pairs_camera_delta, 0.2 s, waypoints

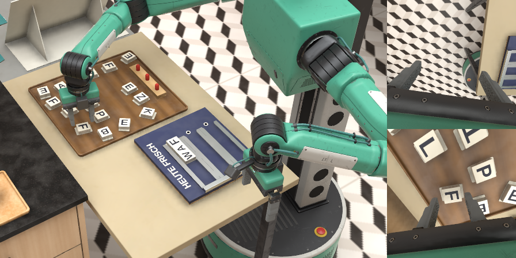R -343 -30 1985, -4 73 69, 93 -22 29, 49. L 153 163 1525, -3 72 69, -40 -64 65, 110. Base. Camera 1421, 4 -72 -69

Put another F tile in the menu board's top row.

R: position x=+0 y=+13 z=+11 rotation rx=+0.1 ry=+0.1 rz=+0.0 | L: position x=+0 y=+0 z=+0 | base forward=+0 left=+0 turn_left=+0.0
